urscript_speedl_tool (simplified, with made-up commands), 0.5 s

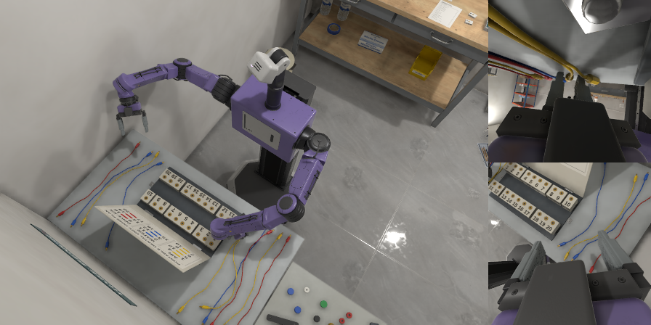R -479 1362 827, 11 73 -67, -99 0 -17, 94. L 67 1608 453, 75 62 23, -29 0 96, 22. Base. Camera 2477, 1 90 44, 100 -1 0

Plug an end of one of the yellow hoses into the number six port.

right: speedl(in_tool([0.000, 0.000, 0.000, 0.00, 0.00, 0.00]), a=5)
right: rq_move(0)
left: speedl(in_tool([-0.003, 0.000, -0.002, 0.00, 0.00, 0.00]), a=5)
left: rq_move(255)
set_base([0.000, 0.000, 0.000])
